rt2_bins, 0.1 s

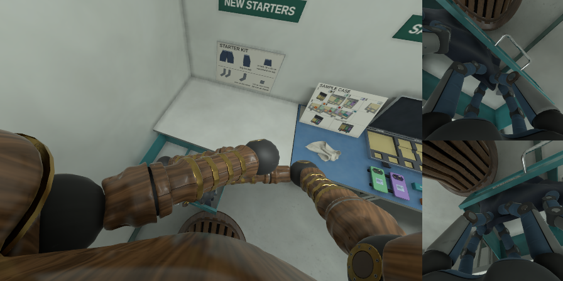R 291 93 849, 0 1 -100, 99 16 0, 7, tips 0 -10 178, 33 -2 179, 0 17 179, -31 -1 178. L 326 258 849, 0 0 -100, -97 25 0, 8, tips 0 3 174, 33 1 179, 3 -25 184, -33 0 179. Base. Head 10 58. Camera 103 11 1766, 52 9 -85, 18 -98 0

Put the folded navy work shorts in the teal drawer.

0 129 128 126 132 127 129 254 128 128 128 128 128 128 128 128 128 128 128 128 130 127 126 128 128 128 255 128 128 128 128 128 128 128 128 128 128 128 128 128 128 128 128 128
